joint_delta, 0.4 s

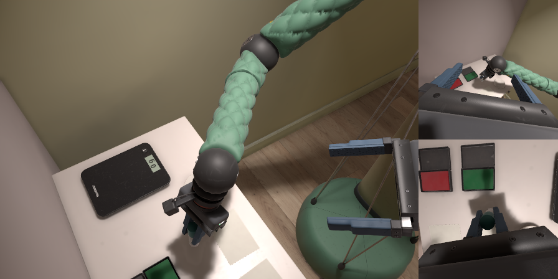R joints 36 24 -45 96 -149 87 33, 830 -89 107, 34 7 -94, 20 -98 0, 24. L joints 80 59 -90 136 26 -38 -118, 672 74 440, 66 -64 -39, -70 -71 0, 110. Torso joints 903. Camera 951 182 858, -32 -51 -80, -85 52 0

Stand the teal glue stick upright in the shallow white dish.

R433580539598503511540496 L500501500499501502499500
